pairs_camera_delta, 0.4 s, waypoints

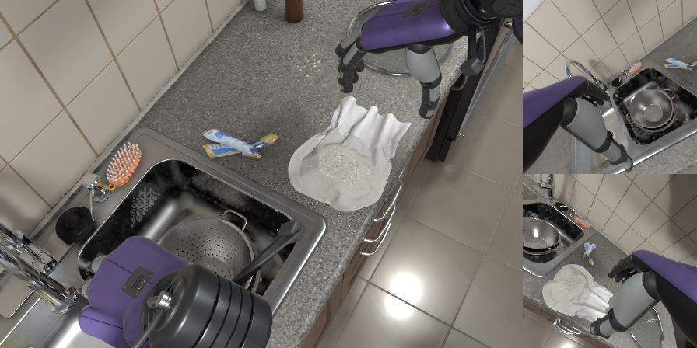R 255 -162 1003, 12 53 84, -84 -40 37, 142, tips 27 -2 217, 37 166 219, 7 168 219, -22 168 213, -48 170 186. L -129 203 758, 9 51 85, 84 42 -35, 168, tips 26 19 216, 37 -182 218, 7 -183 219, -22 -184 213, -49 -181 180. Camera 1902, -10 -52 -85

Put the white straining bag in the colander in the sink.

R: position x=-13 y=-5 z=+87 rotation rx=+0.8 ry=-0.4 rz=+0.7 grip=-3 thumb thumb_x=+0 thumb_y=+1 thumb_z=+0 index index_x=+0 index_y=-1 index_z=+0 middle middle_x=+0 middle_y=-3 middle_z=+0 ring ring_x=+0 ring_y=-1 ring_z=+0 little little_x=+0 little_y=-3 little_z=+1 | L: position x=-10 y=+30 z=-18 rotation rx=-0.5 ry=+0.2 rz=-0.1
